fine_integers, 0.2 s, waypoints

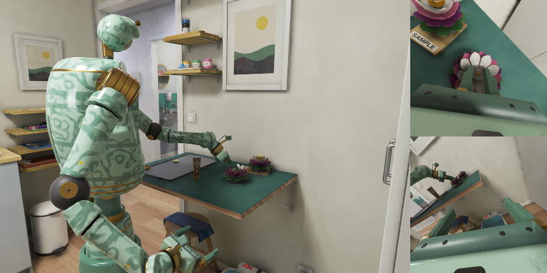R 252 -361 -8, 87 48 -7, 44 -84 -32, 110. L 624 55 71, 66 -26 -71, -36 -93 0, 24. Base. Camera -46 -1071 474, 40 90 -18, 91 -41 0
25178,-36079,-848,-19598,-1776,-16809,11000,62375,5469,7109,27322,-5067,11278,2398,0,0,0

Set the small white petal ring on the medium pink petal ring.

25168,-36075,-841,-19597,-1779,-16812,11000,62383,5452,6908,27357,-5098,11283,2018,-7,5,-1
